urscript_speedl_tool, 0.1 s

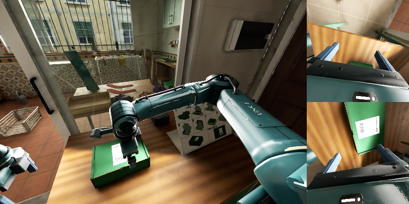R -95 370 279, -9 96 25, -37 -27 89, 110. L -427 421 177, 0 100 -1, -39 1 92, 110. Base. Camera 581, 0 50 87, 100 0 0

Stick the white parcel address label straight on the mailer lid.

halt
